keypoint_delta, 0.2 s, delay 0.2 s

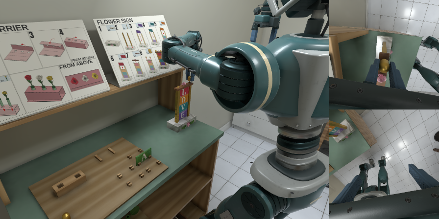R 447 174 981, 0 100 0, 89 0 45, 110. L 139 370 1060, -1 100 0, 64 0 -77, 23. Base. Camera 639, 0 47 88, 100 -1 0

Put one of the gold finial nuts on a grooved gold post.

R500500500 L500515500486499518515499484
